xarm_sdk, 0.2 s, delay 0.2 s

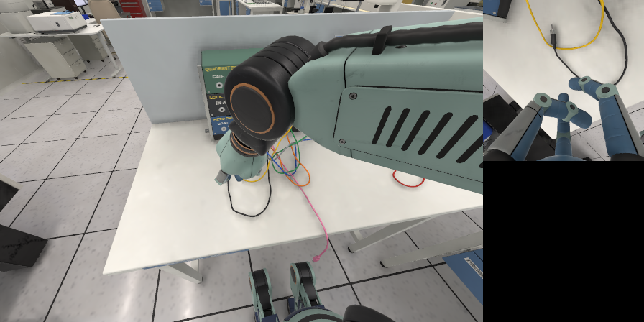R 334 183 970, 35 16 -92, -91 -16 -37, 26, tips 0 28 103, 15 9 146, -15 9 147. Base. Head -9 49. Camera 96 198 1276, 65 -10 -75, -15 -99 0
arm.set_servo_cartesian([333.9, 182.8, 970.2, -158.0, 5.0, -78.1])
arm.set_gripper_position(156)
arm.move_thumb(0.0, 28.3, 102.7)
arm.move_index(15.0, 8.7, 146.3)
arm.move_middle(-15.1, 8.9, 146.6)
base.move(0.0, 0.0, 0.0)
head.move(-8.6, 48.8)

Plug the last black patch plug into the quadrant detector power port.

arm.set_servo_cartesian([333.6, 177.7, 954.3, -167.2, 5.1, -111.3])
arm.set_gripper_position(155)
arm.move_thumb(0.0, 28.1, 102.7)
arm.move_index(15.2, 8.9, 146.7)
arm.move_middle(-15.5, 8.8, 146.5)
base.move(0.0, 0.1, 0.0)
head.move(-8.8, 48.8)
